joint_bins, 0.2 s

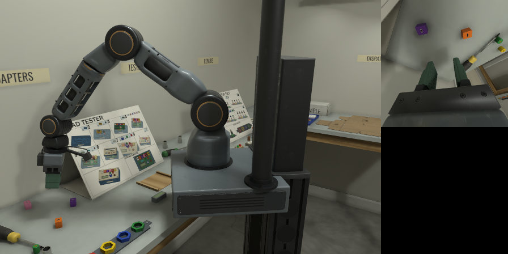R joints 5 44 98 14 30 -31, 563 -23 118, 15 11 -98, -25 97 7, 38. Torso joints 584. Base. Camera 184 841 540, -8 -96 -28, -100 8 -1

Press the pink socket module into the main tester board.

128 155 83 125 144 96 102 128 128 128 128
